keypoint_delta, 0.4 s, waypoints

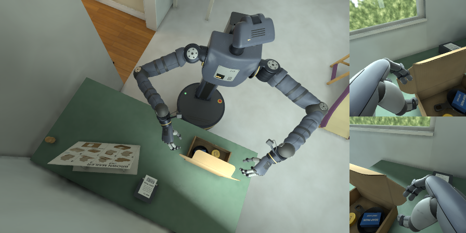R 75 970 131, 59 77 -24, -27 -9 -96, 38, tips 15 20 125, 24 73 125, 6 73 126, -10 40 66, -21 39 60. L 432 948 2, -52 85 6, 43 20 88, 38, tips 15 -20 124, 23 -73 126, 6 -73 125, -10 -40 66, -21 -39 60. Base. Camera 1981, 5 96 28, 100 -5 0

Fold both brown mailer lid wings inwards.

R478498471521480486506490491t500500500i500500500m500500500r500500500l500500500 L549523425475463552475482540t500500500i500500500m500499500r500500500l500500500 B500500500
